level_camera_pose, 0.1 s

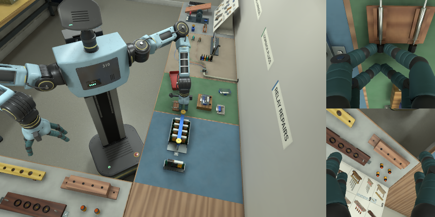R -413 720 393, 0 100 0, 88 0 47, 112, tips 19 -66 131, 19 66 131, -19 66 131, -19 -66 131. L 175 1028 823, 10 99 -1, 18 0 98, 6, tips 18 11 131, 19 -11 131, -19 -6 130, -19 7 130. Base. Camera 1051, 3 78 62, 100 -4 0
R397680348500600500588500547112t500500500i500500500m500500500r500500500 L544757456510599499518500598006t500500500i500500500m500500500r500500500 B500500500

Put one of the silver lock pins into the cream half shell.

L544757456510599499518500598000t500495498i500509496m500505498r500494497
